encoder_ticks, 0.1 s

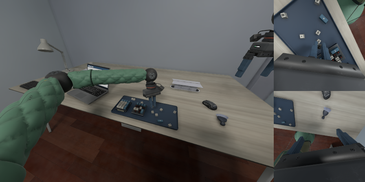R joints 19 113 4 120 121 -98 29, 491 -531 1090, 0 0 -100, 0 -100 0, 110. L joints 93 18 -91 103 109 -84 -76, 627 -150 819, -28 -11 -96, -35 94 0, 14. Torso joints 454. Camera 149 -11 1236, 85 -5 -53, -6 -100 0
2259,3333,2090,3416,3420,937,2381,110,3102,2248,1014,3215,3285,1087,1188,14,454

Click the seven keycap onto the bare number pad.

2262,3329,2084,3420,3415,939,2383,110,3094,2281,1014,3200,3281,994,887,0,460
